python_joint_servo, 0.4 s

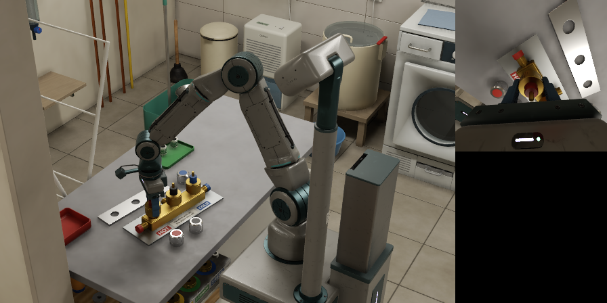R joints 13 26 35 118 -22 43 -19, 476 113 73, 0 -1 -100, 81 -58 0, 46. Torso joints 512. Base. Camera -638 1404 1387, 46 -70 -55, -84 -55 0
arm.servo_j([0.229, 0.451, 0.603, 2.057, -0.385, 0.747, -0.335])
arm.gripper.move(0.046)
torso.move(0.512)
base.move(0.000, 0.000, 0.000)

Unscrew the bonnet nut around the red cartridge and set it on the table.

arm.servo_j([0.410, 0.531, 0.838, 2.048, -0.554, 0.808, -1.206])
arm.gripper.move(0.036)
base.move(0.000, 0.000, 0.001)
